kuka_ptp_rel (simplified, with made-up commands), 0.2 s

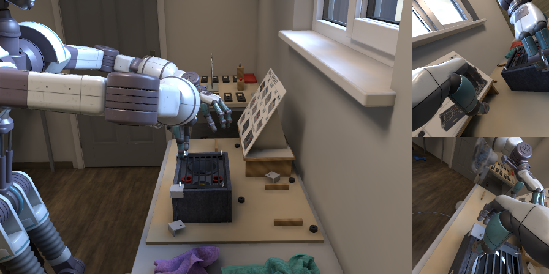R joints 101 21 -107 103 95 -38 -10, 535 179 1002, -4 -1 -100, 2 100 -1, 63, tips 21 14 153, 33 97 154, 9 97 155. L joints 58 74 -62 99 134 -27 -65, 680 356 1033, 32 -35 -88, -58 67 -47, 58, tips 22 -18 153, 34 -97 155, 9 -97 155. Torso joints 551. Base. Camera 657 -1186 1588, -2 93 -37, 100 1 -3

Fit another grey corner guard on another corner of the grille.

R: PTP_REL {A1 1.13, A2 0.19, A3 0.69, A4 0.52, A5 0.98, A6 -0.84, A7 0.21}
R: GRIP(62.5)
R: SET_thumb({thumb_x 0.1, thumb_y 3.0, thumb_z 0.6})
L: PTP_REL {A1 -0.07, A2 0.09, A3 0.06, A4 0.09, A5 0.10, A6 0.03, A7 -0.09}
L: GRIP(58.3)
